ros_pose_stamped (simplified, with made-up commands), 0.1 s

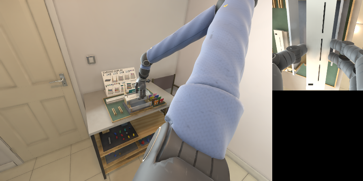R 454 -808 171, 27 -18 -95, -78 54 -33, 43, tips 0 -32 176, 15 33 178, -15 33 178. Base. Head -62 28. Camera 95 -90 653, 41 -77 -48, -88 -47 0
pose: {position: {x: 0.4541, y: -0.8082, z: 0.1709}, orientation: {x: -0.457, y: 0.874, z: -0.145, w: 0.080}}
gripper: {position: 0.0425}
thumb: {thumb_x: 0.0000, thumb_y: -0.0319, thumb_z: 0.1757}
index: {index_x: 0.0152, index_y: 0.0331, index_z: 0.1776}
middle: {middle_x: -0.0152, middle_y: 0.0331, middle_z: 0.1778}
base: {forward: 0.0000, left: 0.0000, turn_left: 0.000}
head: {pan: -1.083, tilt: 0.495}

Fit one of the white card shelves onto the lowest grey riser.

pose: {position: {x: 0.4285, y: -0.8043, z: 0.1285}, orientation: {x: -0.452, y: 0.873, z: -0.162, w: 0.088}}
gripper: {position: 0.0277}
thumb: {thumb_x: 0.0000, thumb_y: -0.0050, thumb_z: 0.1660}
index: {index_x: 0.0152, index_y: 0.0096, index_z: 0.1709}
middle: {middle_x: -0.0152, middle_y: 0.0096, middle_z: 0.1711}
base: {forward: -0.0001, left: 0.0000, turn_left: 0.000}
head: {pan: -1.082, tilt: 0.495}
